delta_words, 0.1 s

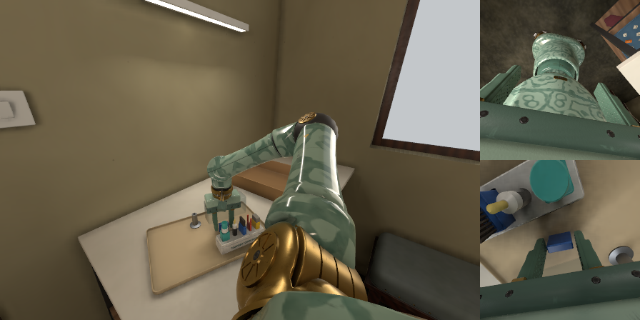R -57 443 535, 0 100 0, -95 0 -31, 42. L -186 234 -98, 12 99 -1, 16 -1 99, 110. Base. Head -81 21. Camera 470, 0 36 93, 100 0 0

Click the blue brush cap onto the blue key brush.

R right 0 tipaway 0 L right 0 B500500500
